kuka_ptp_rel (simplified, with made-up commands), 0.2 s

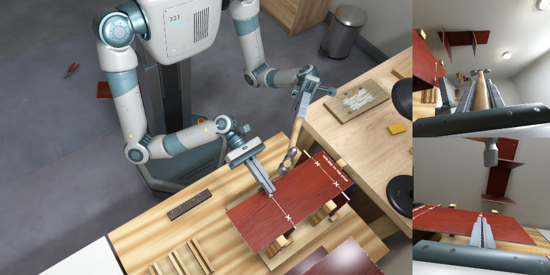R joints 26 13 -50 117 -33 -72 -127, 684 -41 1023, 98 1 -19, 1 -100 0, 2. L joints 11 10 5 125 -96 54 -131, 586 110 1174, 57 -79 25, -12 22 97, 32. Torso joints 783. Base. Camera 897 -455 1987, -43 31 -85, 54 84 3

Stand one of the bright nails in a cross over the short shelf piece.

R: PTP_REL {A1 -0.38, A2 0.12, A3 -0.11, A4 -0.51, A5 -0.45, A6 0.64, A7 0.56}
R: GRIP(3.5)
L: GRIP(21.7)
